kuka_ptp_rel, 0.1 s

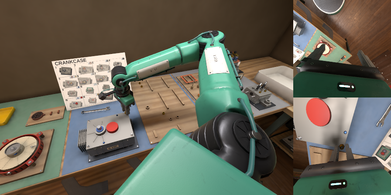R joints 107 64 -119 121 -91 75 -27, 480 -324 99, 0 0 -100, 99 -14 0, 22. L joints 151 55 -124 108 126 -99 46, 465 316 428, 0 0 -100, 0 100 0, 110. Torso joints 629. Base. Head -49 42. Camera 109 -63 596, 49 -55 -68, -75 -66 0

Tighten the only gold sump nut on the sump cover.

R: PTP_REL {A1 -0.51, A2 0.11, A3 0.55, A4 0.01, A5 -0.23, A6 0.26, A7 -11.53}
